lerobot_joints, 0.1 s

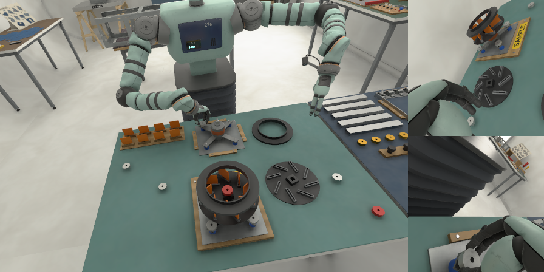R joints 42 34 -44 106 115 -103 -30, 350 -58 45, 0 0 -100, -56 83 0, 22, tips 12 20 104, 20 54 105, 6 56 105. L joints 54 82 -49 100 104 -57 15, 531 332 172, 0 0 -100, -86 51 0, 48, tips 12 -9 104, 20 -69 105, 5 -69 106. Torso joints 256. Base. Camera 1098 -89 644, -74 3 -67, 13 99 -10
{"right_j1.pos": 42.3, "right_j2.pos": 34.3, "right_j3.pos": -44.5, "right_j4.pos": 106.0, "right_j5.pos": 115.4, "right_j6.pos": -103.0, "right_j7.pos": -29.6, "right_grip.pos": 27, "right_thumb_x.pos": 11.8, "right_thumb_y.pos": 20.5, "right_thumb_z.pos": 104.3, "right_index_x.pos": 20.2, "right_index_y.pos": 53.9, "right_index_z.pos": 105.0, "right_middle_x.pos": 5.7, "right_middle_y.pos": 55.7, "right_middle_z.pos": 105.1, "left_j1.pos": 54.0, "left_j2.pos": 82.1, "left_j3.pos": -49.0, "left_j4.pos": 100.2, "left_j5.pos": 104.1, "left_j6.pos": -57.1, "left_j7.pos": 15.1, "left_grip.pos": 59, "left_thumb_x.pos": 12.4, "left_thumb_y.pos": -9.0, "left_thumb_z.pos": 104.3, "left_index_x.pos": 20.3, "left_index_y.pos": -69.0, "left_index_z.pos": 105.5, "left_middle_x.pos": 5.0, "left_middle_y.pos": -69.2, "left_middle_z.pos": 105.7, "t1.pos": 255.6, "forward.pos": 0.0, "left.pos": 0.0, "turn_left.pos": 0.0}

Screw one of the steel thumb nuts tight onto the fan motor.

{"right_j1.pos": 34.2, "right_j2.pos": 35.7, "right_j3.pos": -40.1, "right_j4.pos": 114.6, "right_j5.pos": 97.9, "right_j6.pos": -92.5, "right_j7.pos": -11.4, "right_grip.pos": 8, "right_thumb_x.pos": 13.8, "right_thumb_y.pos": 32.1, "right_thumb_z.pos": 102.2, "right_index_x.pos": 19.2, "right_index_y.pos": 48.7, "right_index_z.pos": 103.9, "right_middle_x.pos": 5.4, "right_middle_y.pos": 50.2, "right_middle_z.pos": 103.7, "left_j1.pos": 54.0, "left_j2.pos": 81.9, "left_j3.pos": -49.1, "left_j4.pos": 100.0, "left_j5.pos": 104.1, "left_j6.pos": -57.1, "left_j7.pos": 15.0, "left_grip.pos": 59, "left_thumb_x.pos": 12.5, "left_thumb_y.pos": -9.1, "left_thumb_z.pos": 104.4, "left_index_x.pos": 19.9, "left_index_y.pos": -69.5, "left_index_z.pos": 105.4, "left_middle_x.pos": 4.9, "left_middle_y.pos": -69.7, "left_middle_z.pos": 105.7, "t1.pos": 256.2, "forward.pos": 0.0, "left.pos": -0.1, "turn_left.pos": 0.0}
